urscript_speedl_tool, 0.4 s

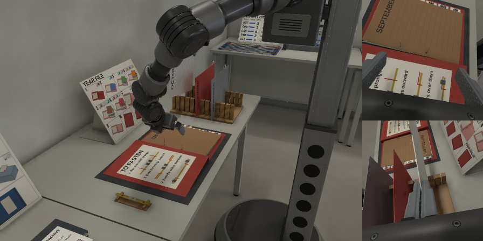R 70 399 1657, -30 61 -73, -91 4 40, 0. L -44 545 1068, 28 71 65, 92 0 -40, 110. Base. Camera 690, 0 43 90, 100 -1 0

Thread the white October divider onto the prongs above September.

speedl(in_tool([0.185, 0.018, 0.138, -0.11, 0.42, 0.35]), a=5) # right
rq_move(254) # right
speedl(in_tool([0.000, 0.000, 0.000, 0.00, 0.00, 0.00]), a=5) # left
rq_move(0) # left
set_base([0.000, 0.000, 0.000])
